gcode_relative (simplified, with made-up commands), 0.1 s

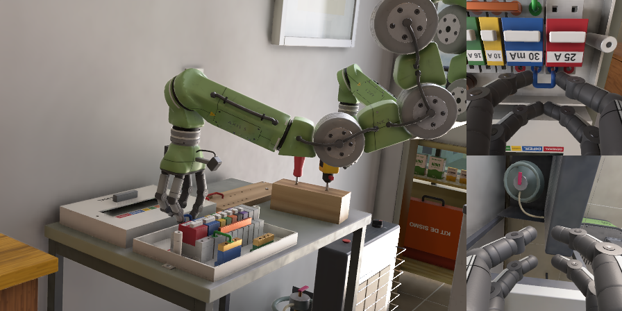R 439 -372 921, 0 0 -100, -98 -18 0, 14, tips 19 -15 146, 18 15 147, -18 15 147, -18 -16 147. L 429 387 919, 2 -1 -100, 1 100 -1, 19, tips 18 17 146, 18 -18 146, -18 -6 142, -18 6 142. Base. Camera -371 1343 1313, 57 -80 -21, -80 -59 8

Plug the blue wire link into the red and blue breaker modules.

T1 G91 G1 X0.0 Y0.0 Z0.0 A0.0 B0.0 C0.0 S14.1
T2 G91 G1 X0.1 Y0.0 Z-1.5 A0.0 B0.0 C0.0 S5.0
